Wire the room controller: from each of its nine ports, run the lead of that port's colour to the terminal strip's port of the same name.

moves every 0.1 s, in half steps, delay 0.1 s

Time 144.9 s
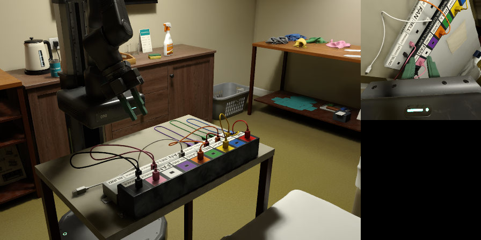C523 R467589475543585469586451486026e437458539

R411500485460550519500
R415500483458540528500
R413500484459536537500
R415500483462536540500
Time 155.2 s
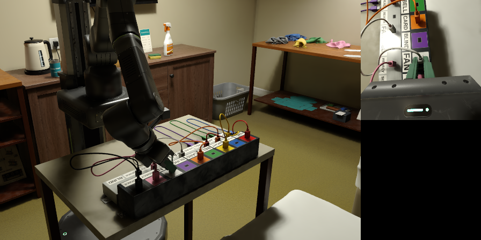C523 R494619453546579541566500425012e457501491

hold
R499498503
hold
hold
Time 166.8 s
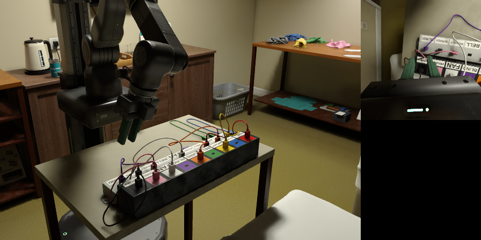C523 R465592451467594493549523584028e461473522

R527492582485440506500
R526498584488440503500
R526498584492440497500
R526500584494440492500
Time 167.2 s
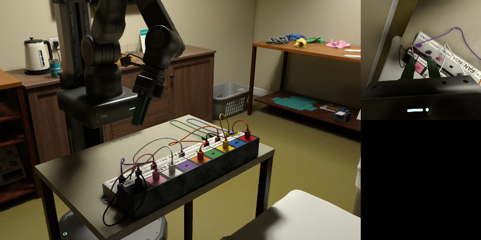C523 R471589468472591469508534594028e459464538

R529500585497442482500
R529500585499446472500
R527500580502456464500
R523500571507470460500
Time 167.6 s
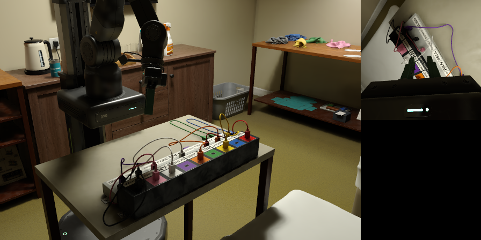C523 R478589486501592461475538589028e450457550

R521500561510478461500
R522502564512482456500
R527502575518484449500
R528502584524482449500
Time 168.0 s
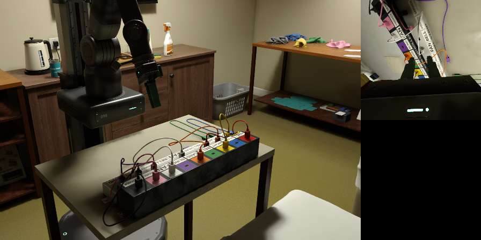C523 R483589500535589470472540587028e444455552

R529502585528478454500
R531514585534476462500
R528534584542472472500
R526562574551470481500
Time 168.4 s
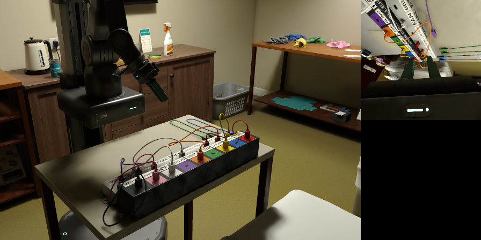C523 R489591519564577497469529590028e446460539

R524588557555472486500
R529604527550476490500
R535614490536482492500
R541602463519486494500
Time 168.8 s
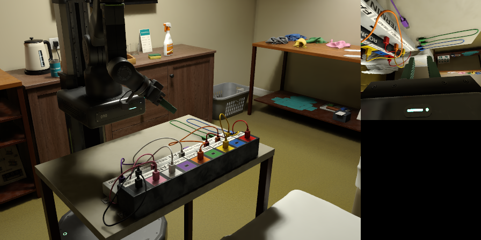C523 R496613527568563538452499588028e457485504

R542576454502490495500
R532544463
R515518483496498500500
R502504495
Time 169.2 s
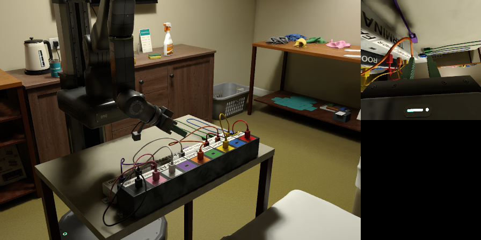C523 R503623520567561542448500585028e462497496

hold
hold
R503510501490504513500
R504522500483506527500
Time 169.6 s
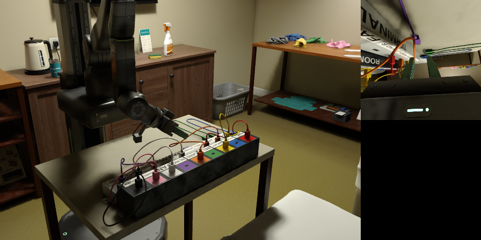C523 R503624520567563541448500585028e464496498

R507532501479508533500
R506540498480508530500
R502542499486504519500
R500538500
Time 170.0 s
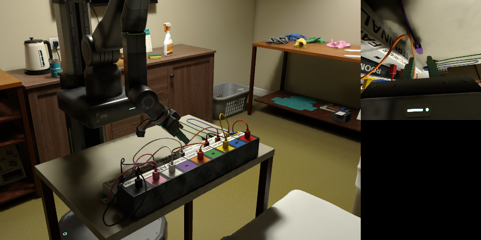C523 R505631519553580528452502588028e476495506

R498526501
R498510501
hold
hold
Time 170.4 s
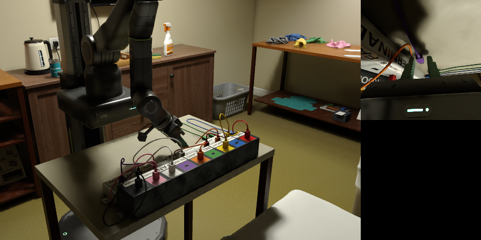C523 R504636519552581527452502588028e478498505

R500500500500500500472
hold
R499498503
R499498503
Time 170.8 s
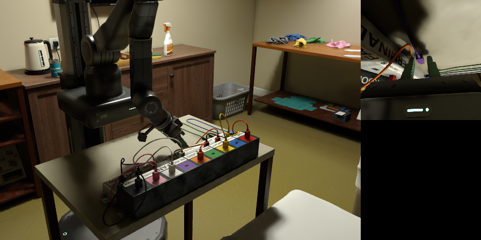C523 R504636519552581527452502588026e478498505

hold
hold
hold
hold
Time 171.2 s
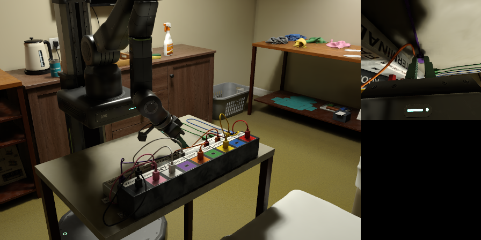C523 R504636519552581527452502588014e478498505

hold
R492498506
R485498511
R477496518
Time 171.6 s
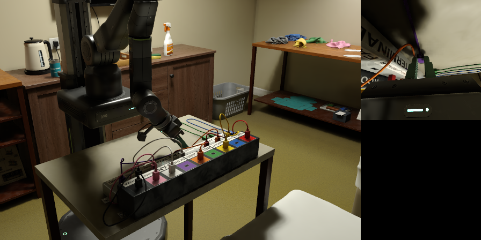C523 R503636520552581527452502588014e477498505

R471498523
R472500522
R475502519
R484500513
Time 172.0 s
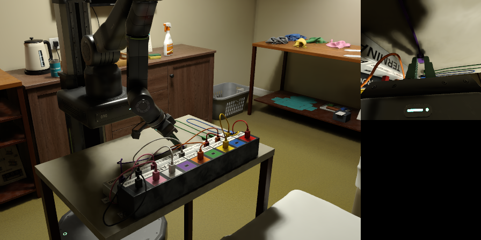C523 R498636524552581527452502588014e477499504

R492500506500500500511
R497500503
hold
hold
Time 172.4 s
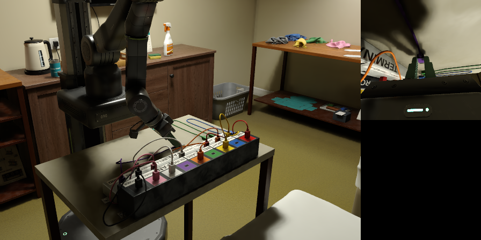C523 R497636525552581527452502588014e477499504

hold
hold
hold
hold
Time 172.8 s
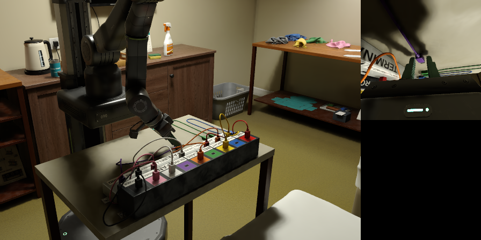C523 R497636525552581527452502588025e477499504

hold
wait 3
R503498503508488488503
R505498502519476477500
R502500499524470470500
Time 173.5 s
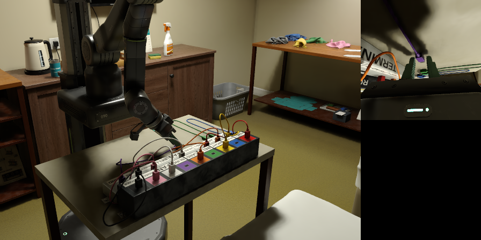C523 R498636525556575536445501583027e471502497

R500500500524470470500
R499502503516480480500
R497504503
R500504504
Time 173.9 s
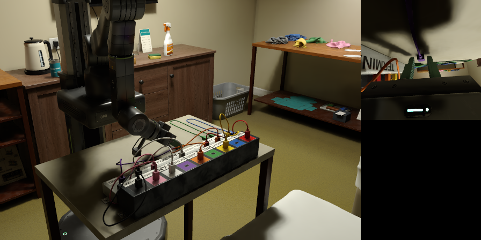C523 R498637525559562552433500575028e462510488

R499504503500500500471
hold
hold
hold
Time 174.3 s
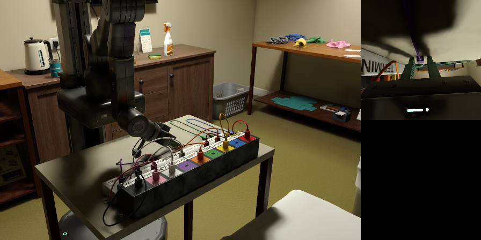C523 R497637525559562552433500575015e462511487

hold
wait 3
R476476530508504503500
R452450557513510505500
R450422558507512506500
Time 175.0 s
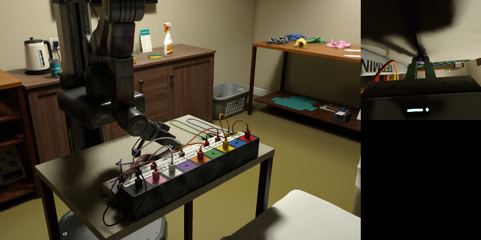C523 R493632531559561553436495577015e459507488

R465404541492508506500
R482398520471504508500
R496402506454502510500
R506404489443502509500
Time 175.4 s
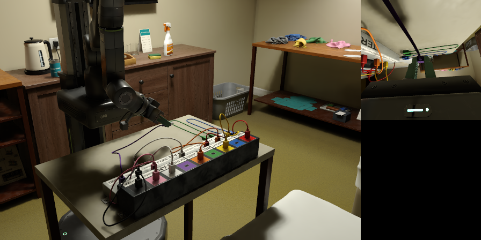C523 R488614536558570542440503580015e455479510

R509402470435500505500
R510420457437500509500
R508448451443500515500
R512474445450498525500
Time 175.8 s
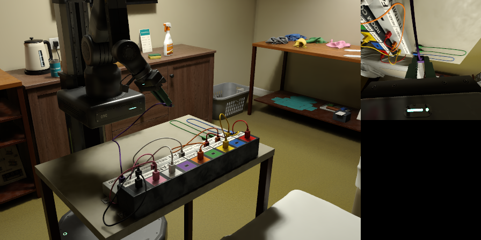C523 R490596528552586502438536570015e449458546

R514490440456496536500
R512498450466498534500
R509498464476500525500
R505498476483500522500
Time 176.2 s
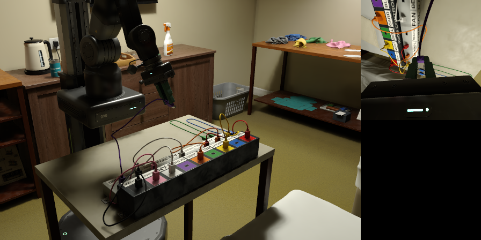C523 R492594518534592482429538560015e451456556

R504498479486500519500e509504496
R504500479485500517500
R505500470482506520500
R509500459478518531500
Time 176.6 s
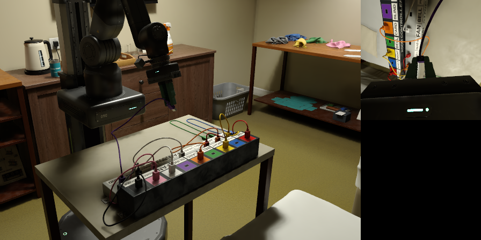C523 R493594513520594471424534556015e455457556

R512500450476532536500
R513500447479544533500
R510500446482552525500
R510500446486556519500
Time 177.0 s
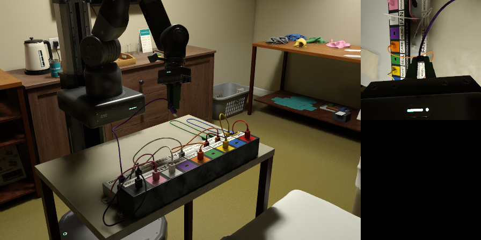C523 R495594503489589456434526570015e469463555

R510500446490560513500
R510498446493562509500
R510498446496562506500
R510500446499562503500
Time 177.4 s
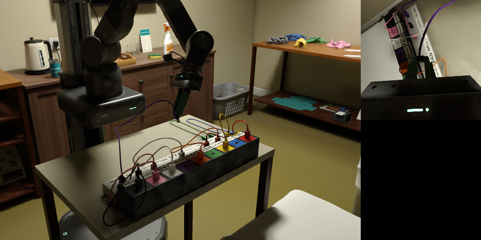C523 R498594491462584462468527591015e480471547

R510500446502562499500
R510498446504562498500
R511498448506562498500
R511500448509560496500
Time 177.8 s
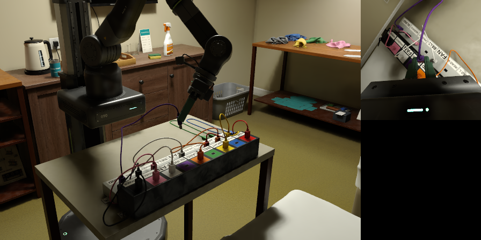C523 R500594480450585484512525596015e486481534

R511500448513558495500
R510498446515558494500
R512506450519556494500
R511520459524552496500
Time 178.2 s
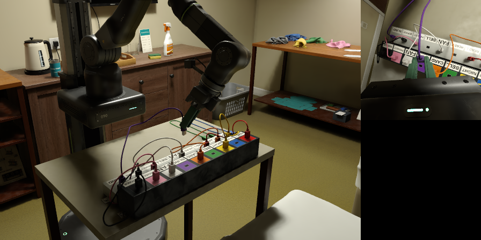C523 R503594468452587515553514584015e486492518

R507542471526542500500
R502568484523530503500
R500574496519516505500
R498560501510506504500
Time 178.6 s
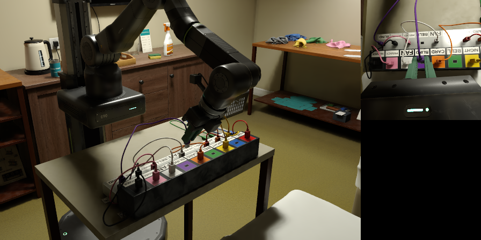C523 R505606462460581543574502567015e489511505

R499536503
R499514503500500500500
hold
hold
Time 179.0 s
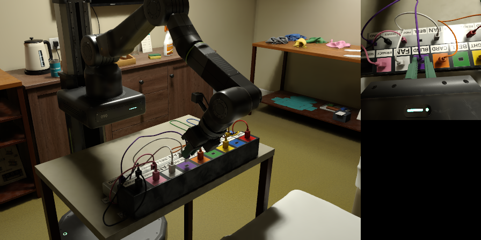C523 R505612462459579546575500566015e490515503

R498506501
R496514502
R498520501
R499520503
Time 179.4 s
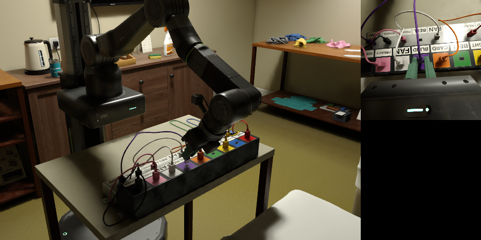C523 R504614462459579546575500566015e490517502

R499520503
R499522503
R499530503
R499532503
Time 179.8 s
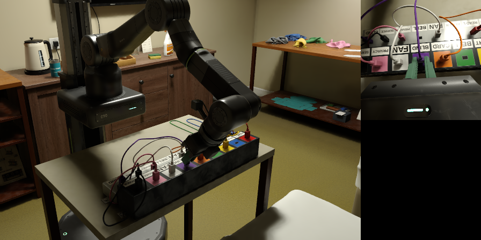C523 R505618462459578546575501566015e491520502

R499530503499502498500
hold
R497510503
R497500503
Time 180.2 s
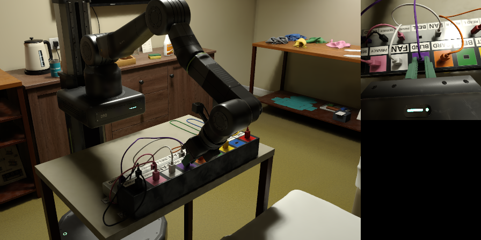C523 R505619462458578547575500566015e491521501

R497498503
hold
R499496503499500498500
hold
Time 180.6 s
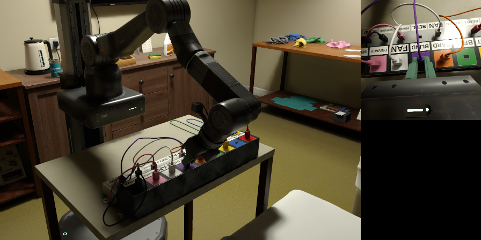C523 R505619462459579546575500566015e491519501

R499496503500500500513
hold
hold
hold
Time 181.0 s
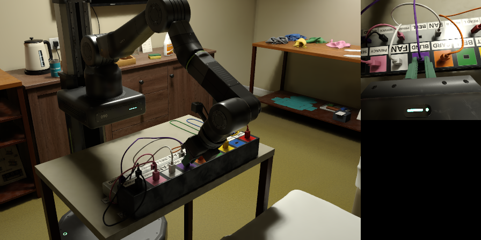C523 R505619462459579546575500566028e491519502

hold
R498500501
R499496498499500498500
R507478491496500495500
R516454482492500490500
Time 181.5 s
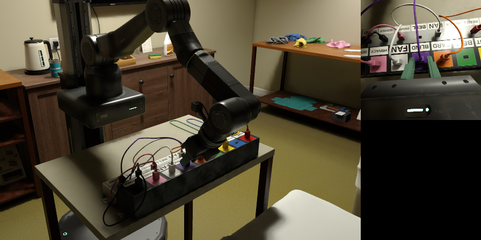C523 R505618462460579546575500566028e490518502

R516424482488502486500
R512402486484506476500
R507396497479514461500
R508404510479520450500
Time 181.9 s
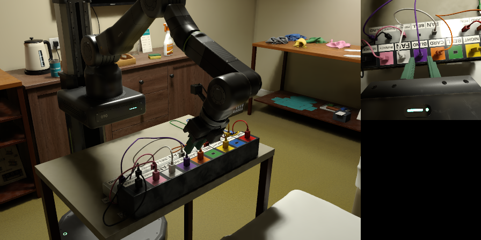C523 R508601458473588539577496564028e482499508

R515434537481522449500
R527466565484520452500
R537488593486518456500
R543496608488518460500
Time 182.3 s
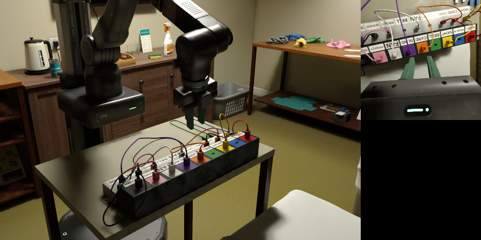C523 R513589468512595527581475553028e469477522

R543498614487520464500
R543498614484522466500
R543498614477524466500
R542498612471524467500
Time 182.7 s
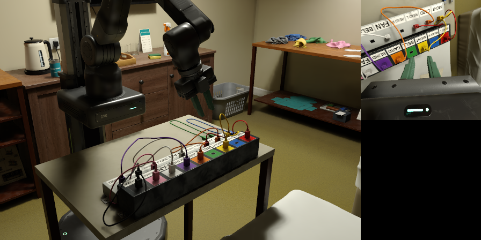C523 R522589492540591512579459545028e464465540

R542498610464518472500
R539500609460510478500
R539498609456500482500
R540500607450490484500
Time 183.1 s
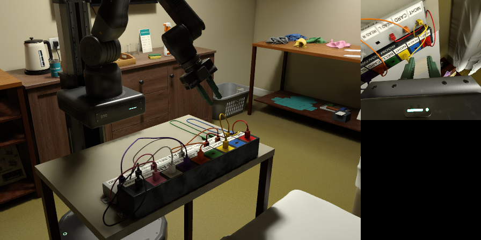C523 R531590516557581484576456548028e464460558

R543514608448486485500
R545532609448490489500
R542562600448498496500
R531594580450510506500
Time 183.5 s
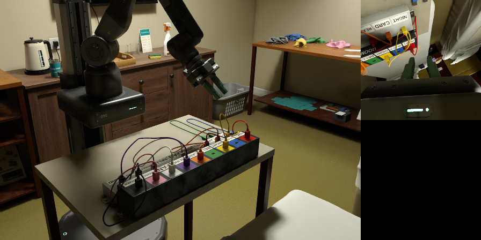C523 R540595539565565460568473568028e484469576

R519610551460514512500
R507610523471514514500
R500588504485508511500
R497560499495502509500
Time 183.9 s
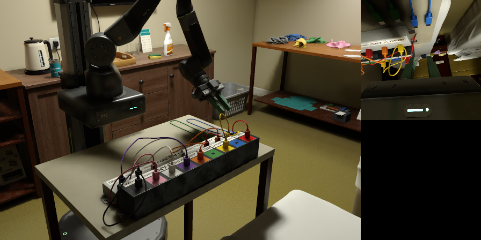C523 R544620549555556438576498565028e508492590

R497528499
R497508499
hold
hold
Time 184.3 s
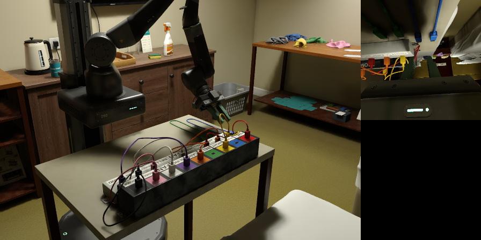C523 R544623548554557438576500565028e510495590

hold
hold
hold
R499498498
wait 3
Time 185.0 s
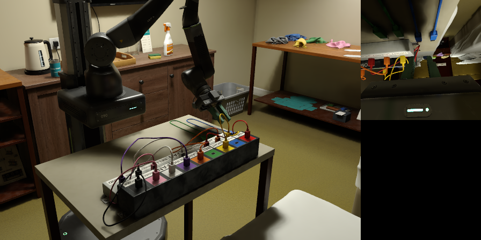C523 R544623548554557438576500565028e510495590

R496530500500498500500
R494558500500496500500
R494566500
R496552500500498500500
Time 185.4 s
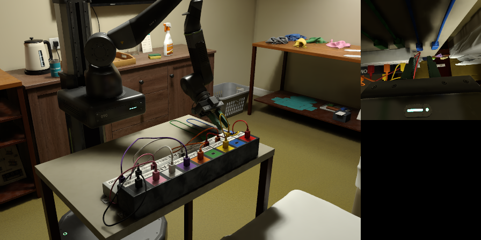C523 R543633548555557439575500567028e516505592

R497532499
hold
hold
R497498499500500500472
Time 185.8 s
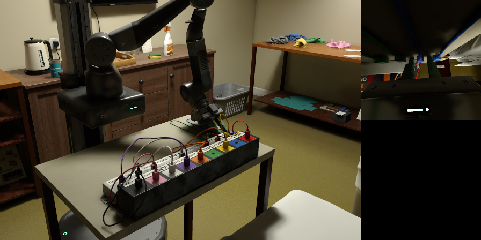C523 R543637548555557439574500567028e519510592

hold
hold
hold
hold
hold
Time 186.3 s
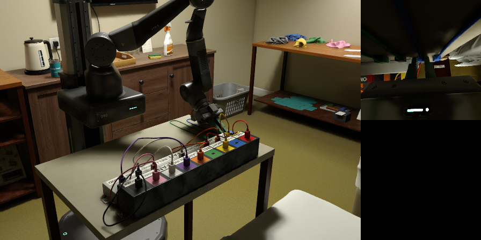C523 R543637548555557439574500567015e519510592

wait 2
R498482501504500498500
R496462500510498498500
R488438492526492500500
R477426481541490505500
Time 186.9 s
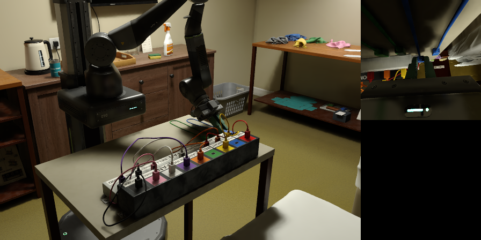C523 R542630548557562446573494569015e513499588

R452432464555496512500
R434452450562502520500
R424476443565512525500
R421492440565520527500
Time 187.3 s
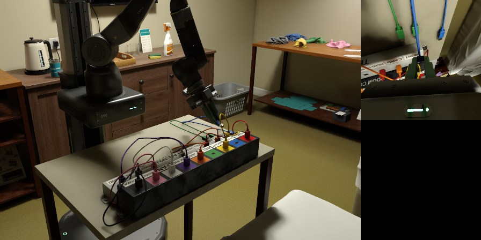C523 R530619538547586478576474560015e493476564

R422500437565520527500
R423504435565514527500
R430502430562502530500
R436500425555490533500
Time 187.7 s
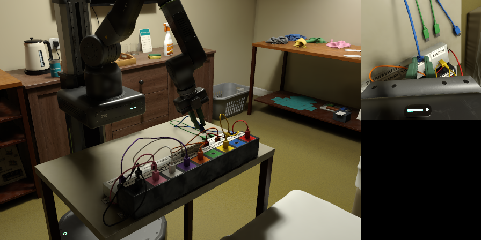C523 R515619524527595517587468538015e482475540

R450500417544478538500
R468500412534470540500
R494502414522464543500
R517502421514460544500
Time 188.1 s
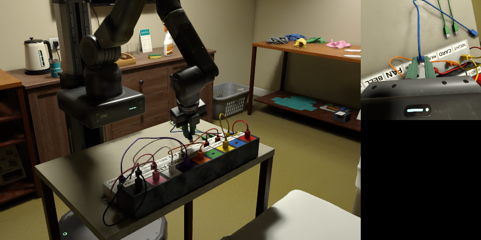C523 R507619505494590544586482548015e485488522

R526502444509462542500
R523502467504470535500
R512502488502480521500
R504500498501492508500
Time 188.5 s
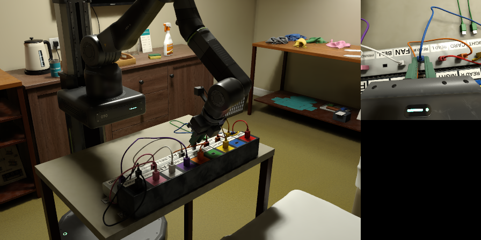C523 R512619496463582543576500565015e496502520

hold
R499500503
hold
hold
